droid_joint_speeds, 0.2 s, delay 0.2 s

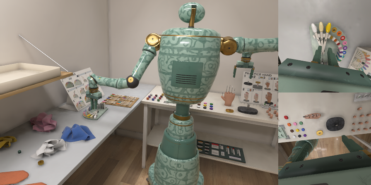R joints 13 95 -23 121 115 -91 57, 319 -439 292, 0 0 -100, 0 -100 0, 110. L joints -28 15 88 79 68 -111 116, -108 644 72, 0 2 -100, 24 97 2, 20. Torso joints 446. Base. Camera -1342 18 654, 92 21 -32, 23 -97 2

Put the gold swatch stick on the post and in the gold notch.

[0.01, 0.04, -0.01, 0.02, 0.01, 0.03, -0.01, 0.00, 0.12, -0.16, -0.45, 0.74, 0.28, -0.52, 0.21, 0.82, -0.004, 0.000, 0.000, 0.00]
